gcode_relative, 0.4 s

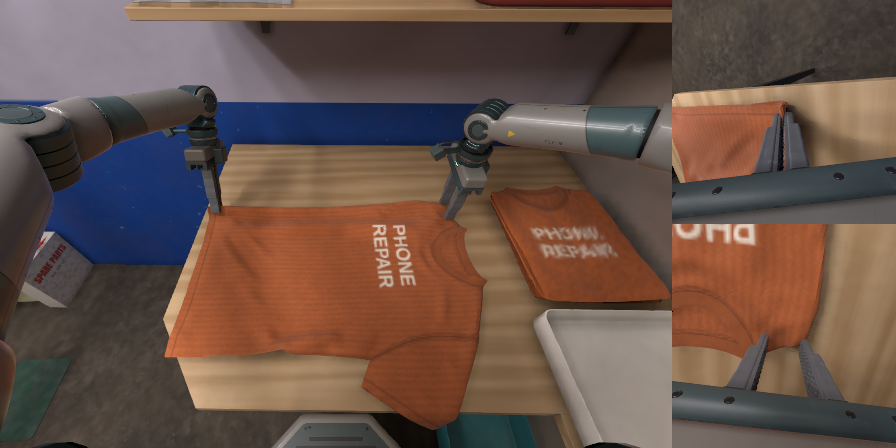R 669 -296 833, 5 0 -100, 100 0 5, 45. L 669 317 833, -41 1 -91, 91 0 -41, 4. Base. Head 0 50. Camera 134 0 1408, 64 0 -77, 0 -100 0

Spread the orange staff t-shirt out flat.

T1 G91 G1 X-0.3 Y-0.2 Z-3.9
T2 G91 G1 X0.0 Y0.0 Z0.0 A0.0 B0.0 C0.0 S1.4
